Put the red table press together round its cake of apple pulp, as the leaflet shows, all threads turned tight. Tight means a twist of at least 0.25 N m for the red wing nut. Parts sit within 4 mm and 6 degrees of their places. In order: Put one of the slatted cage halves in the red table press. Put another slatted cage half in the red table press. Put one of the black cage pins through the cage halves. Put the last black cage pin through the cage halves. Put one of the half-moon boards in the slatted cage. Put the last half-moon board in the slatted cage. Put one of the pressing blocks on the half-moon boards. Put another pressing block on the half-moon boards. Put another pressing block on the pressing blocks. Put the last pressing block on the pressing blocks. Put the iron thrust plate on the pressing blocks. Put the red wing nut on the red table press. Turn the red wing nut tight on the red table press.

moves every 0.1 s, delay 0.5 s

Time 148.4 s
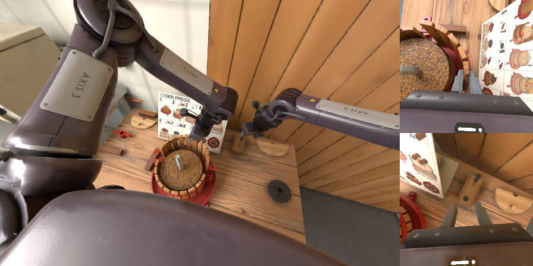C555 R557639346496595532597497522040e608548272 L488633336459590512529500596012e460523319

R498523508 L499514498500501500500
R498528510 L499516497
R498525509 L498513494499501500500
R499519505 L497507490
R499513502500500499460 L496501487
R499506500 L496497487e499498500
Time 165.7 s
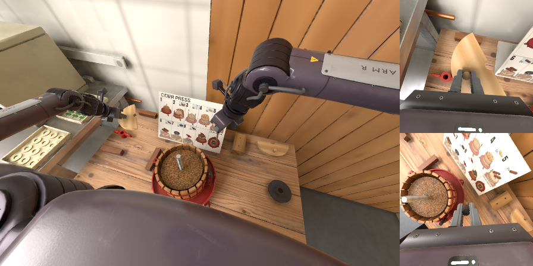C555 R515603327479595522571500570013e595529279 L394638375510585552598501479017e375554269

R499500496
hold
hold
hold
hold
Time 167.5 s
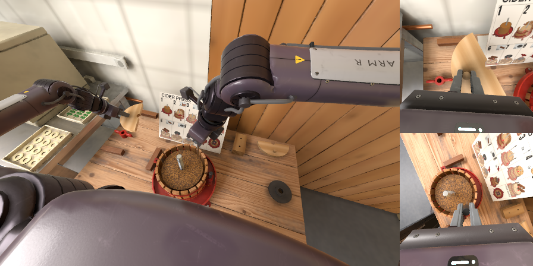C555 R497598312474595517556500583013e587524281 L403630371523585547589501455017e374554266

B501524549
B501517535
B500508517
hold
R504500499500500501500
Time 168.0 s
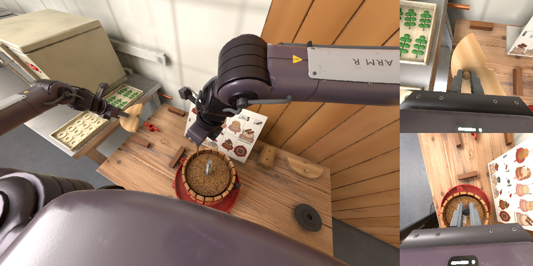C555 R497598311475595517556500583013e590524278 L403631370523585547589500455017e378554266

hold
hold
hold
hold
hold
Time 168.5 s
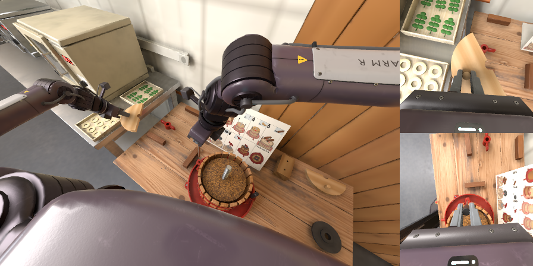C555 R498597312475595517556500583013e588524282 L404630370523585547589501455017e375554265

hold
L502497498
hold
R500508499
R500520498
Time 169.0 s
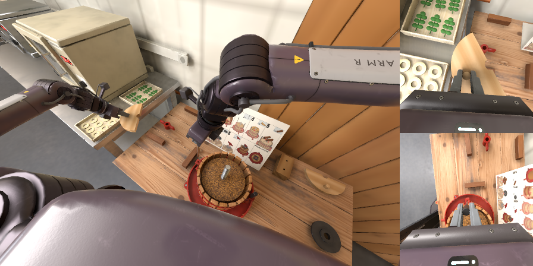C555 R497598312475595517556500583013e587524282 L403630370523585547589500455017e375554265

R500524498
R501520499
R501511499
hold
hold
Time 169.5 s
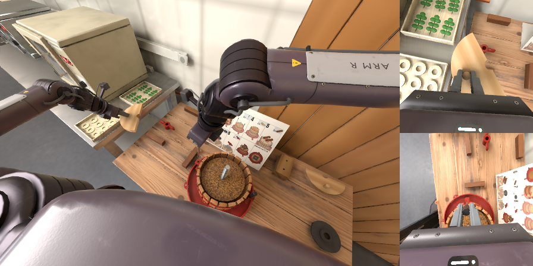C555 R497600312475595517556500583013e586525282 L403630370523585547589501455017e374554265

hold
R501499498
R501500499
R501504499
R501508499
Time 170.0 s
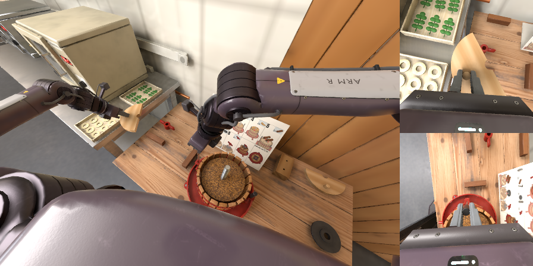C555 R497608312475595517556500583013e586529284 L403630370523585547589501455017e374554265

R501510499
R501511499
R501512498
R500513498
R500517498
R501522498
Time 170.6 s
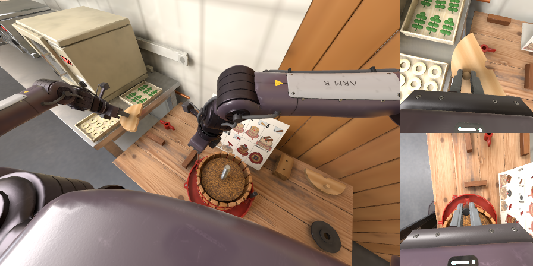C555 R497610312474595517556500583013e586530284 L403630370523585547589501455017e374554265

R501523499
R500523498
R500521498
R501519499
R501517499
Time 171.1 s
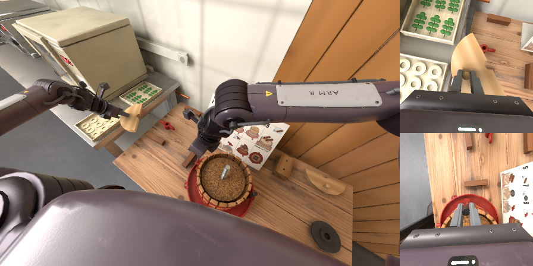C555 R497618312475595517556500583013e586535286 L403630370523585547589501455017e374554265

R500516498
R501515498
R501513498
R501511499
R501509498
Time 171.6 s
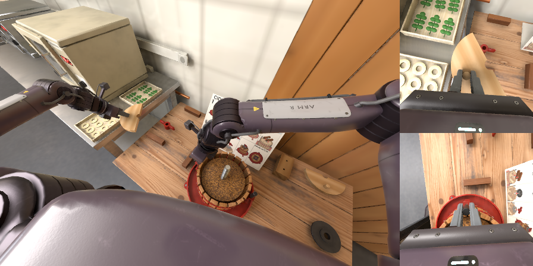C555 R497630312475595517556500583013e584542288 L403630370523585547589501455017e374554265

R500504498
R500501499500500500519
hold
hold
hold
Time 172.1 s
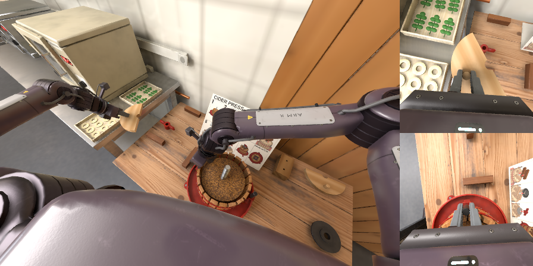C555 R497639312475595517556500583013e584547289 L403630370523585547589501455017e374554265

R501499499
hold
hold
hold
R501487499 L514498501500505500500
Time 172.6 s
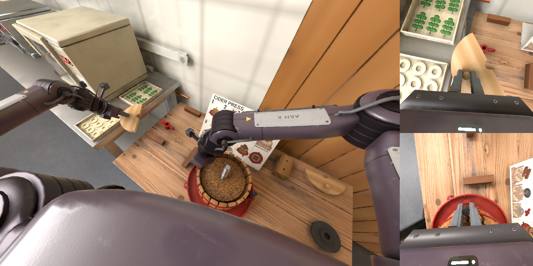C555 R497640312475595517556500583017e583547289 L403630370523585547589501455017e374554265

R503474499500500501518e503483497 L530497504500510500500
R514469500500502501500 L542496506500515500500
R527471501501504501500 L549496506500518500500
R540478503501506502500 L553496505501519500500
R550486504501508502500 L552496504501519500500
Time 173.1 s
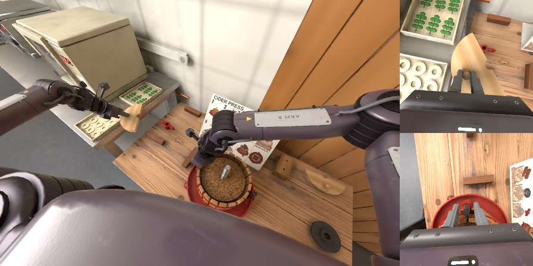C555 R497639312475595517556500583032e583547289 L404630370523585547589501454017e374554265

R554493504502509502500 L551496502500519499500
R555500502503508502500 L550496501500519499500
R555505501503508502500 L548497500500518500500
R554508501502509502500 L547497499500518500500e520492532
R554510501502509502500 L547496497500519500500
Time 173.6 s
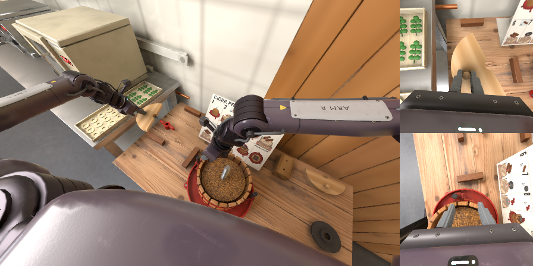C555 R510625313474594520562501579050e595539282 L428629374537585538571501429017e378552277

R554511500502508502500 L546496495500519500500
R554512498502508502500 L545497491500519499500
R553513498503509502500 L544496489500519499500
R552516496503509502500 L542496486500519500500
R552518495503508502500 L541496483500519500500
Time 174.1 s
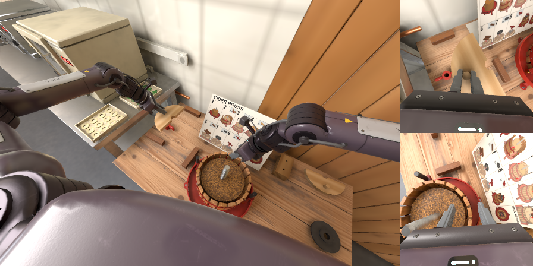C555 R540627316474592529574500567050e617543260 L455629375548585522541501409017e386551294

R551519493503508501500 L540496481500518500500
R551518492503509501500 L539496479500518499500e526492518
R550518490503509501500 L537497476500519499500e526492517
R550518488503508501500 L536497474500519500500
R550518488503508501500 L535497471500519500500
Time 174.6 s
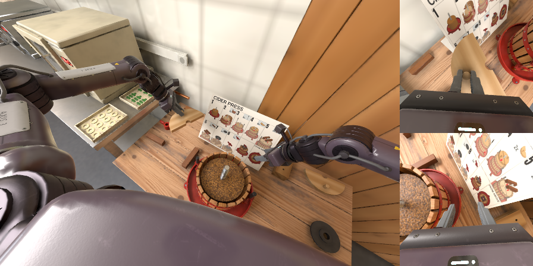C555 R569636315475589537584501554050e628549234 L479628370552585503505500400017e398549308

R549519487503508501500 L533497469500519500500
R548518484503508501500 L532497466500519500500
R548517482503509501500 L531496464500519499500
R548517481503509500500 L530496463500518499500
R547518481503508500500 L529497462499518500500
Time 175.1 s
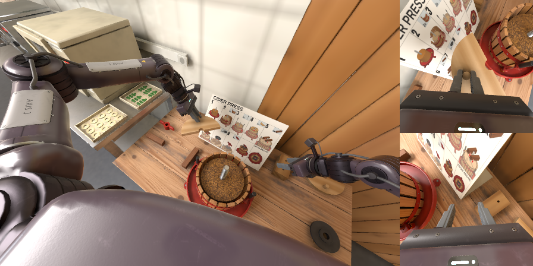C555 R597646311480587545591500541050e630553214 L500627358550585484469500405017e411546317

R546518481503508500500 L528497460499519500500
R547517480503508500500 L528497460500519500500
R547517480503508500500 L527497459500519500500
R547517480503509500500 L525498458500518500500
R545516481503508500500 L517502460499515500500
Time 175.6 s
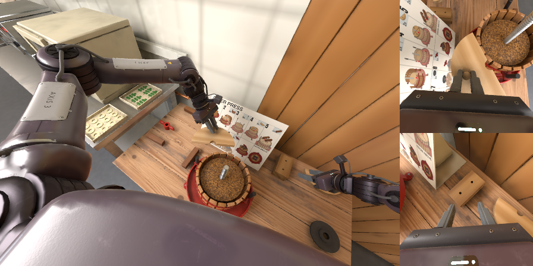C555 R624657302486584553597500525050e628555204 L518625339541585467437501422017e425543323

R541515482503507500500 L508506464499512499500
R530511487502506500500 L498509473
R518506492501504500500 L492509482500502500500
R508501496 L493505491
L497501497
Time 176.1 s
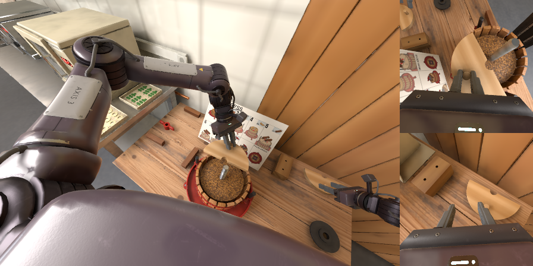C555 R651667292494581559600500510050e627556203 L533625317527585455414500449017e443541326

hold
hold
hold
hold
R497498500 L497499500
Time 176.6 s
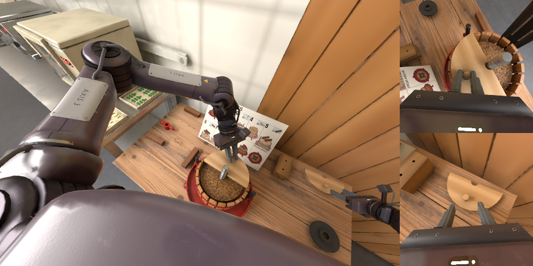C555 R663672287498579561600501503050e628558207 L533629307523585452410500456017e446543326

R496498500 L496499500
hold
R499498500
hold
hold
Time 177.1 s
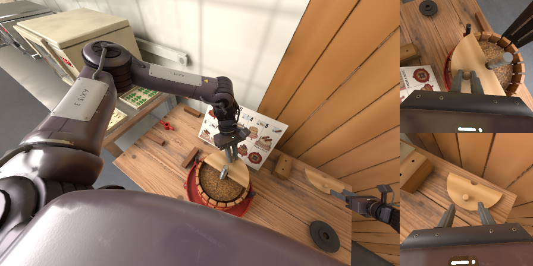C555 R663672287498579561600501503050e628558208 L533629307523585452410500456017e446543326

R499508507 L498505499
R499518515501500499500 L497510498500499499500
R498522517 L498514498
R499519516 L499514499500500499500
R499514512500501500500 L499512499
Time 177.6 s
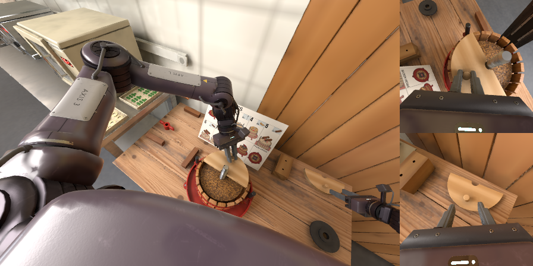C555 R663672287498579561600501503050e628558207 L533629307523585452410500456017e445543326

R499509507 L498510498
R499504503 L498506498
hold
hold
R499498500500500500460
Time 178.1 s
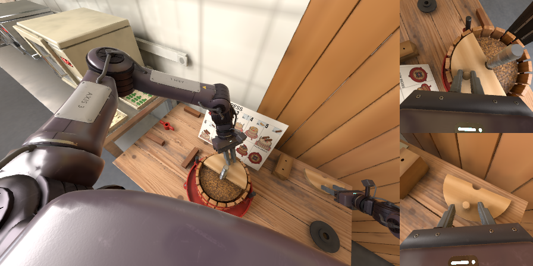C555 R663682295498579562600500503050e628565217 L532636306524585453410501456017e445546326

R499498500500500500460
R499499500500500500460
hold
R498499500500500499460
R498498500500500499471
R499498499
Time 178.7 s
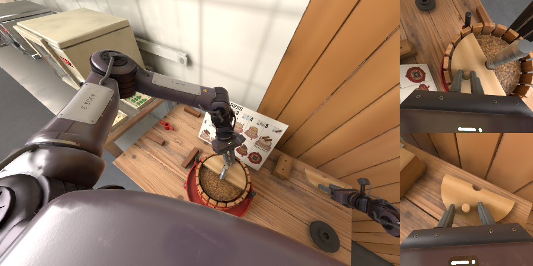C555 R663684296498579562600500502050e627568221 L532638306524585453410501456017e446548327

hold
L499500499501500499519
hold
hold
L499500500500500500500
hold
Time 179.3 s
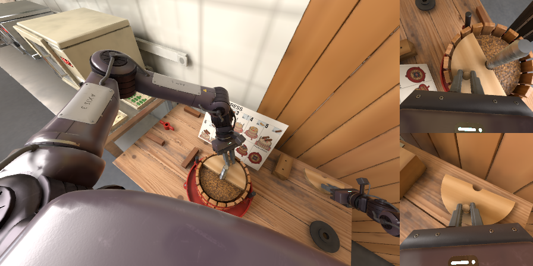C555 R663684296499579562600500502017e627568221 L532638306524585453410500456017e446548326

hold
hold
hold
R499486499 L499487499
R499475499 L499473499
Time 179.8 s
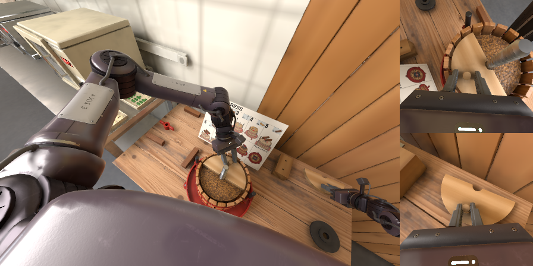C555 R663684296499579562600500502017e627568221 L532638306524585453410501456036e446548326

R499470499 L498464498
R498472499 L497461498
R498481500 L498456499
L499454500
L499464500
R499499499 L499478499
R499498499501500500500 L498490498
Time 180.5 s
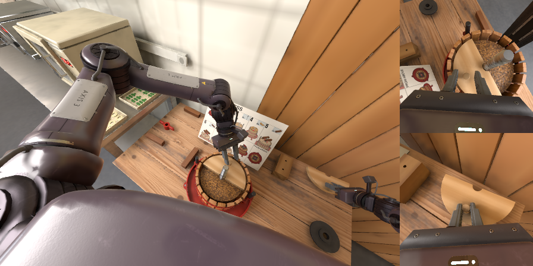C555 R663676296499579561600500502017e628562216 L532629306524585453410501456036e444543326

L498496499
hold
hold
B499500499
B491501490
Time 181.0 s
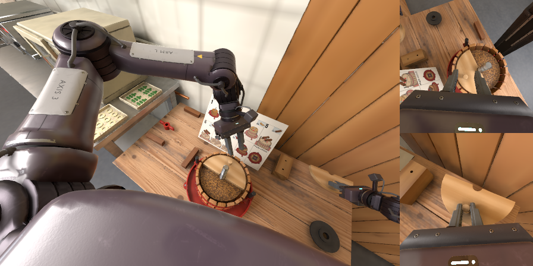C555 R663672297499579561600500502017e628560213 L532609306524585453410501456036e441534324

B478503475
B463506458
L497497492 B452508445
B445509438
B445510438
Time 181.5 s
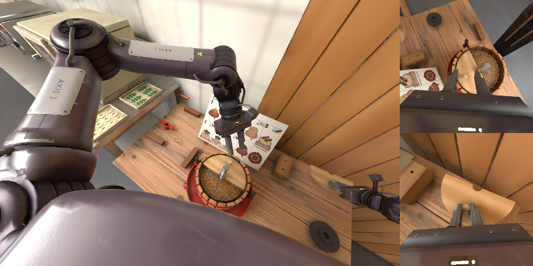C555 R663672296499579562600500502017e628560213 L532608306524585453410501456036e441533324

B451509445
B462507456
B475504471
B490501488
R500501502
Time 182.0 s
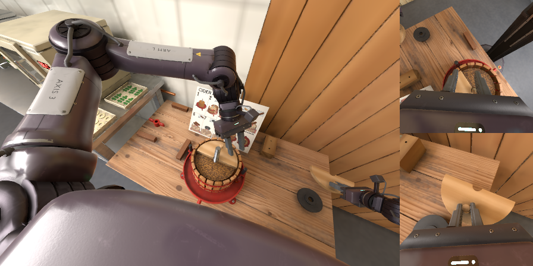C555 R662672295499578562600500502017e628560212 L532608305524585453410501456036e439533324

hold
hold
hold
hold
hold
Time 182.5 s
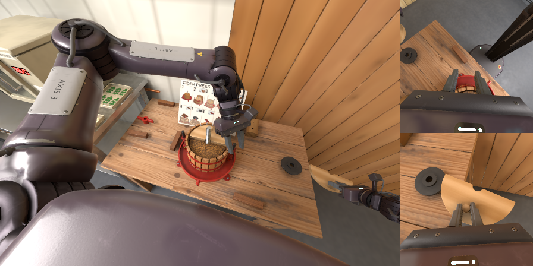C554 R663671298499578562600500502017e629561216 L532608308524585453410501456036e442534326

hold
hold
hold
L495499504500495500520
L491498510500490500500
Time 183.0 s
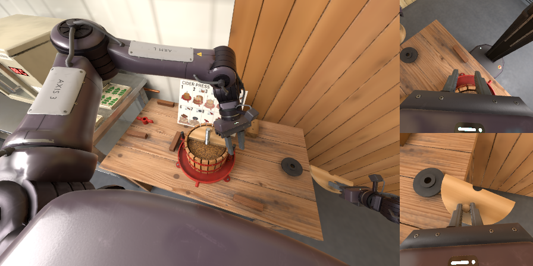C555 R663672296499578562600500502017e628560213 L532608306524585453410501456036e440533324

L487498516500486500500
R496496500 L485499519500483500500
R487491505 L485500521500481499500
R477485511500499500500 L486499521500481499500
R466479516500498500500 L485498520500482500500
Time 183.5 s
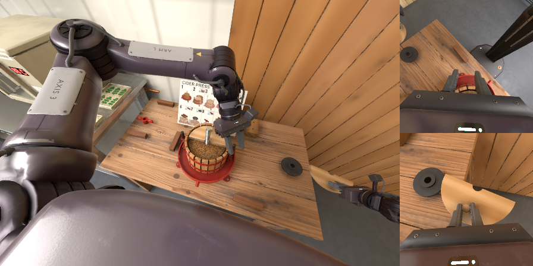C555 R662672296499579562600500502017e628560213 L531608307525585454412501453036e439534324

R458474519 L484499520500482500500
R455473521501498500500 L484499520500481500500
R455473521 L483499519500481500500
R455473520500498500500 L483499518500482500500
R455473520500497500500 L483499518500482500500
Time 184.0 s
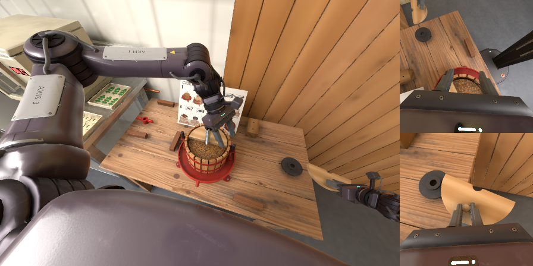C555 R657669299498579562600500503017e628559211 L525608318539585464431501428056e424538322

R454474519 L482499517500482500500
R453474518501498500500 L482499516500481500500
R452474516500498500500 L481500516500481499500
R452475514500498500500 L480501515500482499500
R451474513501498500500 L480503515500482500500
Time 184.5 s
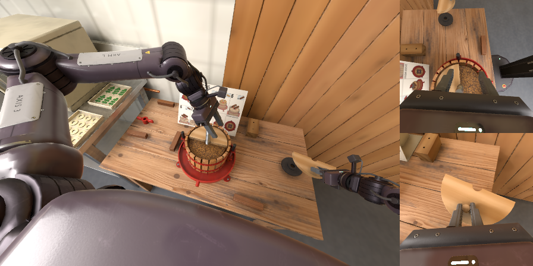C555 R634655310497579562600500506017e628555206 L517608329549585479461500408056e412541317

R451475512500498500500e502497524 L480504513500482500500
R451476511500498500500 L479506512500482500500
R451475509500498500500 L477509510501481500500
R450475504500498501500 L476511509501481500500e485503486
R450474503501498500500 L476511507500482500500
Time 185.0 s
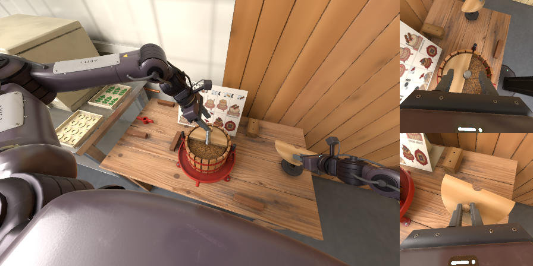C555 R609642320495579561600500509017e629555210 L507608339554584498495500400056e401544310

R450475502501498500500 L476511506500482500500
R450476501500498500500 L475513505500481500500
R450475499500498500500e490487546 L475513504500482500500
R450475497500498500500 L474513503500482500500
R451475495500498500500 L474512503500481500500
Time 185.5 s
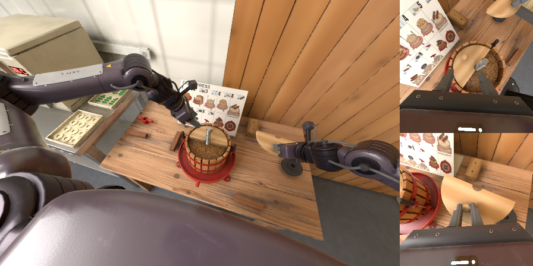C555 R582628325492579561599500513017e630553222 L495612345551584517531501405056e392547302

R450476492500498500500 L474513502500481500500
R450477491500498500500 L474515502501482500500
R449478491500498501500e464476546 L474519502501482500500
R448482491500498501500e457464541 L474528501500482500500
R448489489500498500500e449457536 L476537500500484500500
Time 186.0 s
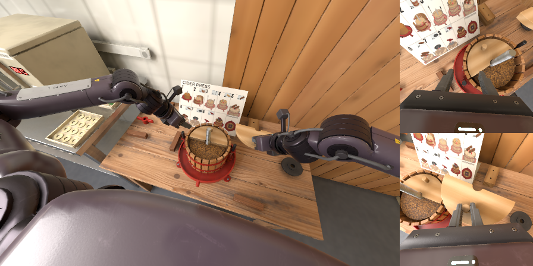C555 R555615325490579561599500517017e625548245 L482619349543584533562500421056e385550294

R450503487501498500500e446470533 L481545500500488500500
R454517487501498500500e446483529 L486549499500491500500
R465533490e453500526 L490551499501492500500
R477543494500499501500e465518522 L491551499501492500500
R487543500 L491549498500493500500
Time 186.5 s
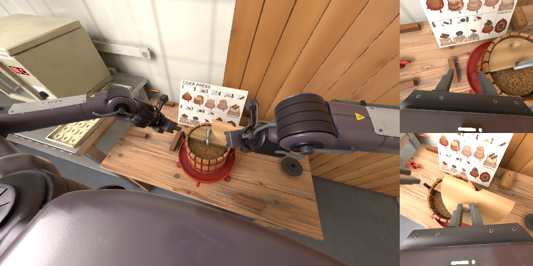C555 R527604321487579560598500521017e607534271 L468630350528584546585500448056e381553287

R494537507e494531511 L491545498500494500500e514514517
R500525511e503525505 L493534498501495500500
R503514511 L496520499501497500500
R503505506 L498509498
R502501501
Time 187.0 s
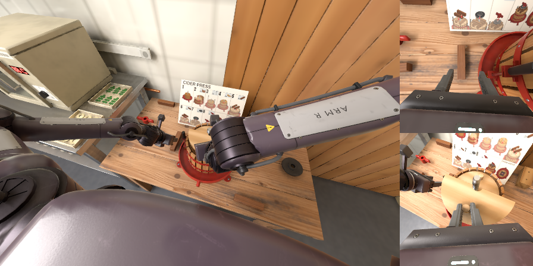C555 R505616316486579560597499523017e581528286 L460658351519584551594500465056e385559291

R501499499 L500499498500500500500
hold
hold
hold
R502499498 L502498499
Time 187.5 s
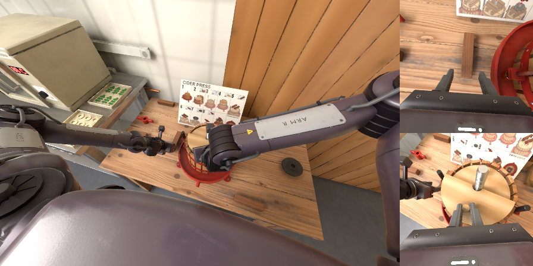C555 R504629321485579560597500523017e580538288 L456674350515584553596500473056e389564296

R503499497 L504498498
hold
hold
hold
R500505499500500499500 L501510506
R500510500 L503521513
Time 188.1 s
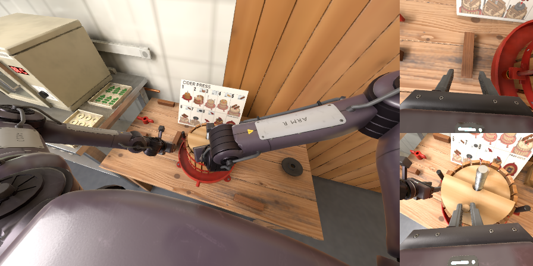C555 R504629321485579560597500523017e580538289 L456674350515584553596500473056e389564296

R500513500 L505525516
R501513499 L505522514500499500500
R501512498 L504517510
R500510498 L502511506
R501505498500500500500 L501504503
